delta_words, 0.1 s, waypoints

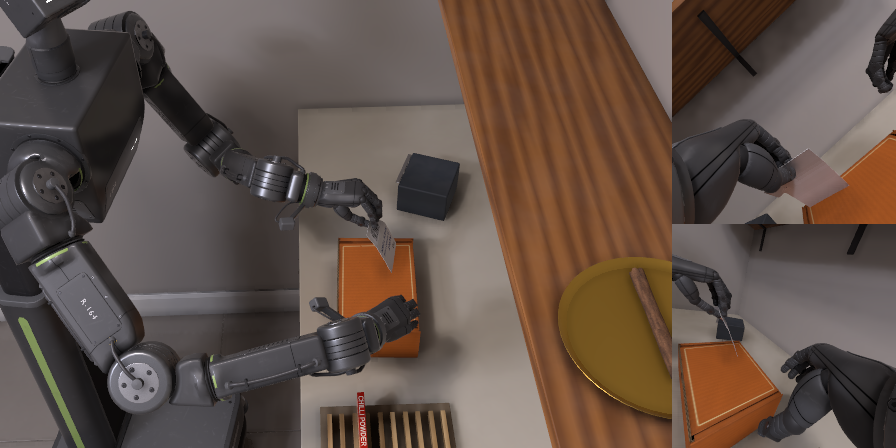R 74 1069 835, -2 88 48, 83 -25 50, 62, tips 12 2 104, 18 77 106, 3 76 105, -10 77 102, -23 78 91. L 59 1038 1037, 59 81 -3, -81 59 5, 0, tips 12 -34 103, 17 -43 105, 3 -45 104, -11 -41 102, -23 -41 92. Base. Camera 1230, 0 71 71, 100 1 0

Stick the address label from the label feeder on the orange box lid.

R right 0 cw 1 open 1t500500500i500500500m500501500r500500500l501499500 L left 14 near 50 ccw 2t500495499i500505498m501502499r500500500l500499500 B500500500
